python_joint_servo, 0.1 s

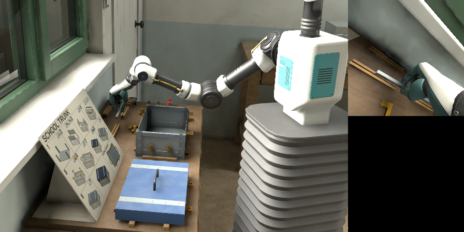R joints 39 24 77 10 -80 14, 601 -444 115, -4 -1 -100, 93 -37 -3, 4, tips 14 35 125, 24 53 126, 6 55 125, -9 38 59, -21 39 54. Torso joints 311. Base. Camera 826 1182 765, -26 -89 -38, -96 26 4
arm.servo_j([0.686, 0.412, 1.337, 0.180, -1.389, 0.241])
arm.gripper.move(0.004)
arm.move_thumb(0.014, 0.035, 0.125)
arm.move_index(0.024, 0.053, 0.126)
arm.move_middle(0.006, 0.055, 0.125)
arm.move_ring(-0.009, 0.038, 0.059)
arm.move_little(-0.021, 0.039, 0.054)
torso.move(0.311)
base.move(0.000, 0.000, 0.000)

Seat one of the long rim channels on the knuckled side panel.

arm.servo_j([0.637, 0.328, 1.532, 0.090, -1.531, 0.295])
arm.gripper.move(0.000)
arm.move_thumb(0.016, 0.051, 0.119)
arm.move_index(0.021, 0.045, 0.122)
arm.move_middle(0.006, 0.048, 0.122)
arm.move_ring(-0.010, 0.038, 0.059)
arm.move_little(-0.020, 0.040, 0.053)
